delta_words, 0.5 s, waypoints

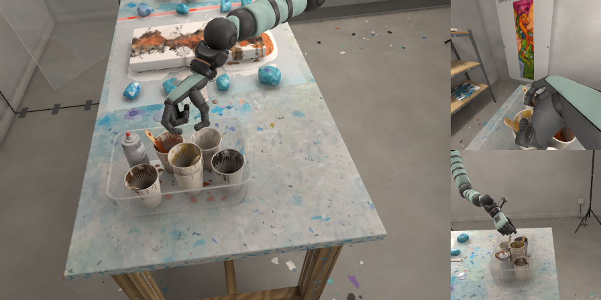R -117 555 545, 12 78 -61, -97 -4 -24, 15, tips 16 25 108, 23 66 109, 5 43 72, -11 40 64, -27 38 58. Base. Camera 1637, -4 75 66, 100 6 0

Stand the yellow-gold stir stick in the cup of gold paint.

R left 14 up 62 away 64 tipaway 0 open 1t500499500i500500500m500500502r500500501l500500500 B500500500
